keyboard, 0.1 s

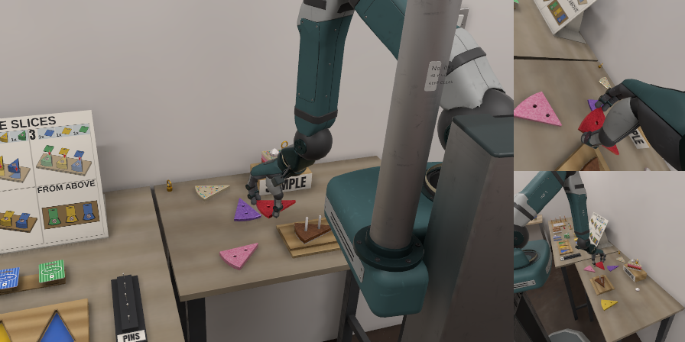R 33 688 1001, -1 100 1, -66 -1 75, 55, tips 15 11 124, 21 79 125, 4 83 126. Base. Camera 785, 1 51 86, 100 -2 0

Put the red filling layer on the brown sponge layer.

> d19 f2 s1 e2 x15
